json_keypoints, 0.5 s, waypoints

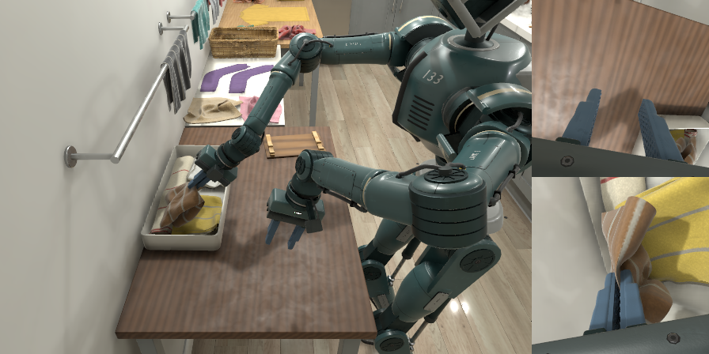R 671 -26 131, 73 0 -69, -69 1 -73, 3. L 438 226 174, 32 1 -95, 95 -1 32, 41. Base. Camera 459 842 819, 1 -80 -61, -100 0 -2
{"right": {"points": [583.7, -26.2, 213.2, 678.7, -26.6, 139.1, 662.9, -26.4, 122.3]}, "left": {"points": [400.3, 224.9, 287.8, 466.9, 225.8, 183.5, 409.4, 226.4, 164.4]}, "base": [0.0, 0.0, 0.000]}

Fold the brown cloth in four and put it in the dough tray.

{"right": {"points": [561.1, -26.0, 169.0, 650.5, -26.1, 88.3, 635.9, -25.9, 74.6]}, "left": {"points": [400.3, 224.8, 287.8, 466.9, 225.8, 183.6, 409.4, 226.3, 164.4]}}
